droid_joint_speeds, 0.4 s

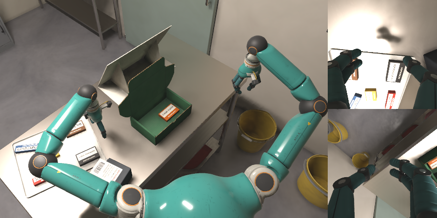R joints 147 83 -83 90 115 -115 -45, 479 -303 256, 1 -3 -100, 3 100 -3, 28, tips 0 -23 146, 12 22 147, -12 22 147. L joints 112 90 -64 102 105 -100 62, 496 337 102, 1 -1 -100, -93 -38 0, 82, tips 0 50 146, 12 -49 147, -12 -49 147. Torso joints 361. Base. Camera -256 178 1158, 60 -11 -79, -18 -98 0

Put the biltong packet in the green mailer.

[0.00, 0.00, 0.00, 0.00, 0.00, 0.00, 0.00, 0.78, 0.000, 0.000, 0.000, 0.000, 0.000, 0.000, 0.000, 0.000, 0.000, -0.06, -0.11, -0.16, -0.98, -0.22, 0.02, -1.00, 0.35, 0.000, 0.000, 0.000, 0.000, 0.000, 0.000, 0.000, 0.000, 0.000, 0.000, 0.000, 0.000, 0.000]
